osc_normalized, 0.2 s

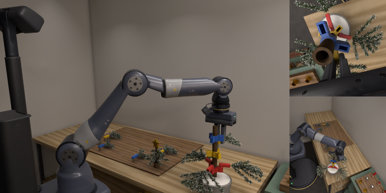R 463 -434 223, 0 0 -100, 1 100 0, 11. Base. Camera -466 -814 590, 76 63 -18, 63 -77 -4

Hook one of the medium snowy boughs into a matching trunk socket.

[0.002, 0.002, -0.061, 0.000, 0.000, 0.000, 1.00, 0.000, 0.000, 0.000]
